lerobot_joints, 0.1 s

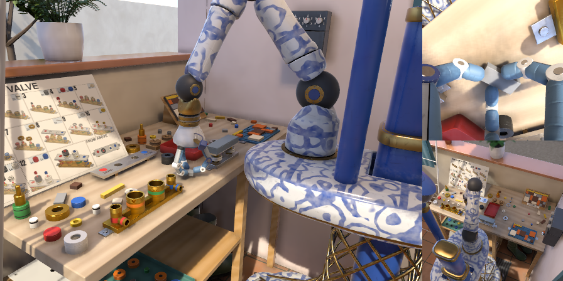R joints -4 30 30 130 -34 27 33, 361 173 795, 0 -1 -100, 89 46 0, 24, tips 0 -20 131, 18 9 133, -18 9 132. Torso joints 486. Base. Camera -123 893 1193, 47 -82 -32, -86 -50 3
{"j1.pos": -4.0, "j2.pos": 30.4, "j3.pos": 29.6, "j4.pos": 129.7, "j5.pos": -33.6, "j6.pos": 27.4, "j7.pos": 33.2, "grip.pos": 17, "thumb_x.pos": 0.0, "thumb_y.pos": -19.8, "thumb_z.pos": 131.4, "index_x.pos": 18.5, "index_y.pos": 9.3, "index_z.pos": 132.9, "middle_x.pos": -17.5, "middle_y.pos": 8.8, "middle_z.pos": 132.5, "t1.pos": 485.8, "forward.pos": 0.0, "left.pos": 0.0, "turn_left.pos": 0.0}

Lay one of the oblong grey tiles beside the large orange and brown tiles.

{"j1.pos": 1.3, "j2.pos": 25.2, "j3.pos": 34.3, "j4.pos": 130.1, "j5.pos": -27.7, "j6.pos": 31.8, "j7.pos": 29.0, "grip.pos": 7, "thumb_x.pos": 0.0, "thumb_y.pos": -19.4, "thumb_z.pos": 131.4, "index_x.pos": 14.5, "index_y.pos": 8.3, "index_z.pos": 130.9, "middle_x.pos": -13.5, "middle_y.pos": 7.8, "middle_z.pos": 130.4, "t1.pos": 485.8, "forward.pos": 0.1, "left.pos": -0.1, "turn_left.pos": 0.0}
